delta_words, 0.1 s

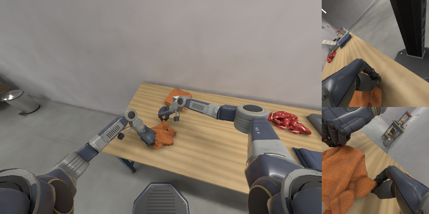R 20 650 437, 0 100 0, -98 0 22, 0, tips 15 39 125, 25 49 125, 6 49 125, -10 43 56, -22 42 51. L -75 651 263, 0 100 0, -86 0 51, 0, tips 14 -39 125, 24 -47 125, 6 -52 126, -10 -43 56, -22 -42 51. Base. Head 0 49. Camera 1533, 0 75 66, 100 0 0

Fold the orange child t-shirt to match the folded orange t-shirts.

R right 8 up 29 near 2 cw 3t506544474i492480489m498481487r500500500l501499500 L left 4 up 30 near 2 ccw 5t507456474i492520490m498521487r500500500l501501500 B500500500 E501500
